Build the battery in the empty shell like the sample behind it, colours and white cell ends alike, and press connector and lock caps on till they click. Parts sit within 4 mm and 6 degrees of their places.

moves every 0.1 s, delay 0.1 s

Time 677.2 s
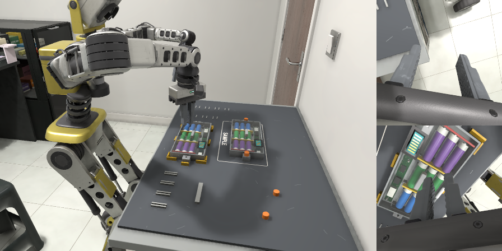C527 R500603452500600500418500442015e459534395 L490609575480595476422500563049e442559631

hold
hold
R504501495501505501519
R510502489503512502500
R518504480505523503500
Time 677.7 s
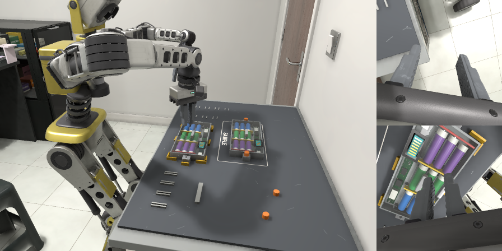C527 R502603450498600502414500450034e458535394 L490609575480595476422500563049e442559631

R527505471507533503500
R534507464510541502500
R539508459512547501500e491512489
R542507457512549498500e491509491
R543507456511549496500
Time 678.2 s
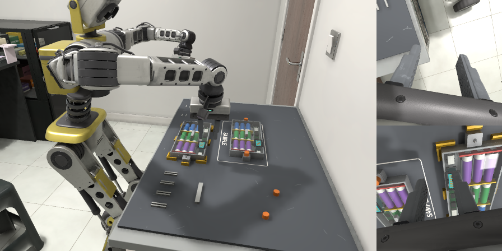C527 R521607430505597522404500526034e454542389 L490609575480595476422500563049e442559631

R544507456510549494500
R545507454509549492500
R545507453508548490500
R544507452506548489500e505504502
R540509456503544489500e509501506
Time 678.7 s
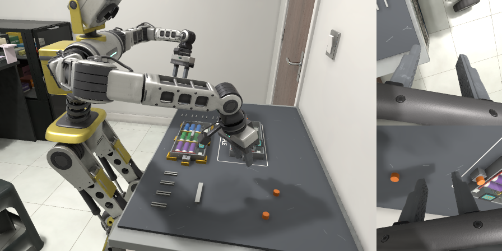C527 R545611404540590517464499593034e453547387 L490609575480595476422500563049e442559631

R534512464501536490500e511507507
R522513477500523493500
R511512490500511496500
R504507497499504499500
hold
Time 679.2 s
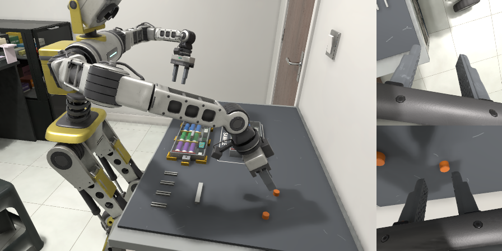C527 R556617392552585500502499600034e458550390 L490609575480595476422500563049e442559631

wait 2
R500500501
R500501501
R504504503500500499500
R508509505
R512514506
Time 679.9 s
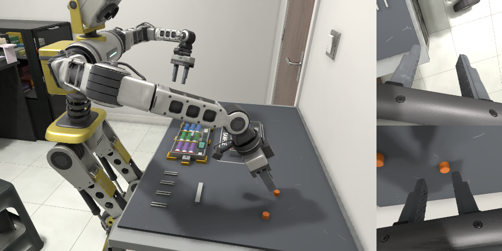C527 R557618393553585499502500600034e460551391 L490609575480595476422500563049e442559631

R514518506
R511517503
R508512501
R504505500500500499500
hold
